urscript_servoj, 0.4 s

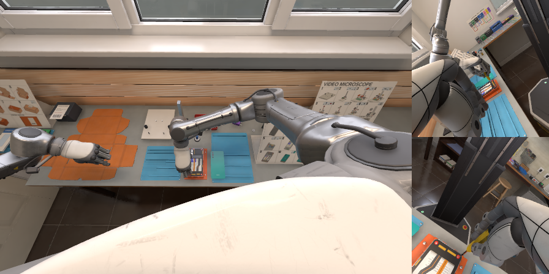R joints 51 27 -82 102 93 -75 -86, 365 -11 122, -4 0 -100, -96 27 4, 4, tips 17 42 133, 26 62 135, 7 62 135, -11 36 73. L joints 42 73 -79 87 -35 63 60, 452 302 240, -9 -29 -95, 30 91 -30, 0, tips 23 -48 87, 19 -50 134, 6 -47 80, -11 -44 71. Torso joints 919. Base. Head -18 60. Camera 119 -18 837, 47 -16 -87, -31 -95 0
servoj([0.8952, 0.4679, -1.4312, 1.7863, 1.6274, -1.3094, -1.4973]) # right
rq_move(246) # right
set_thumb([0.017, 0.042, 0.133]) # right
set_index([0.026, 0.062, 0.135]) # right
set_middle([0.007, 0.062, 0.135]) # right
set_ring([-0.011, 0.036, 0.073]) # right
servoj([0.7274, 1.2711, -1.3720, 1.5160, -0.6099, 1.1054, 1.0433]) # left
rq_move(255) # left
set_thumb([0.023, -0.048, 0.087]) # left
set_index([0.019, -0.050, 0.134]) # left
set_middle([0.006, -0.047, 0.080]) # left
set_ring([-0.011, -0.044, 0.071]) # left
set_torso([0.919])
set_base([0.000, 0.000, 0.0000])
set_head([-0.3152, 1.0462])

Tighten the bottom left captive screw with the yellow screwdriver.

servoj([0.9036, 0.4608, -1.4347, 1.7848, 1.6344, -1.3255, -1.5144]) # right
rq_move(255) # right
set_thumb([0.021, 0.061, 0.125]) # right
set_index([0.024, 0.052, 0.131]) # right
set_middle([0.006, 0.053, 0.130]) # right
set_index([0.018, -0.051, 0.134]) # left
set_base([0.000, 0.000, 0.0002])
set_head([-0.3127, 1.0462])
